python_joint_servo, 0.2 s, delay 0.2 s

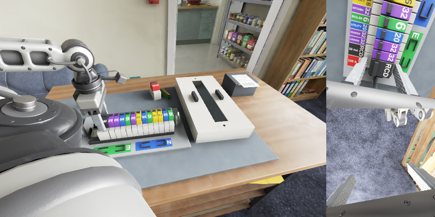R joints 10 121 17 112 -51 101 -152, 298 -358 300, 0 0 -100, 0 100 0, 110. L joints 67 131 -76 137 -83 76 -24, 170 443 84, 1 0 -100, -53 -85 -1, 55. Torso joints 379. Base. Head 49 40. Camera 96 64 412, 51 58 -64, 75 -66 0
right.servo_j([0.169, 2.118, 0.291, 1.949, -0.882, 1.757, -2.662])
right.gripper.move(0.110)
left.servo_j([1.177, 2.280, -1.334, 2.399, -1.451, 1.327, -0.425])
left.gripper.move(0.055)
torso.move(0.379)
base.move(0.000, 0.000, 0.000)
head.move(0.850, 0.699)

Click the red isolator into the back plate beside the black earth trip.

left.servo_j([1.197, 2.289, -1.285, 2.392, -1.404, 1.379, -0.438])
head.move(0.848, 0.699)
